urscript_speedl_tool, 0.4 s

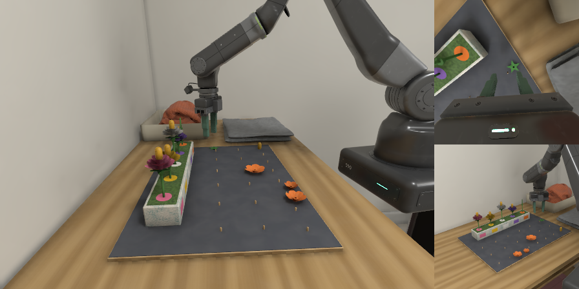R -32 225 802, 0 100 -1, 48 0 88, 43. Camera 309, -1 33 95, 100 3 0

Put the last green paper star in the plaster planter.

speedl(in_tool([-0.002, 0.037, 0.073, -0.01, 0.01, 0.21]), a=5)
rq_move(156)
